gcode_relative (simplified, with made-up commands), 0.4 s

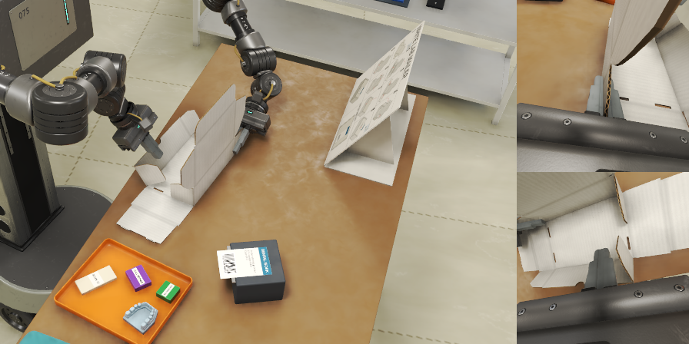R 472 -55 928, 45 23 -86, 1 -97 -25, 0. L 597 135 847, 0 -92 -39, -100 0 -2, 3. Base. Camera 1129 -1029 2067, -25 65 -71, 90 43 7

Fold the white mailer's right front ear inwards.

T1 G91 G1 X8.9 Y-27.5 Z0.3 A-12.3 B-12.9 C-0.8 S40.0
T2 G91 G1 X0.0 Y0.0 Z0.0 A0.0 B0.0 C0.0 S0.0
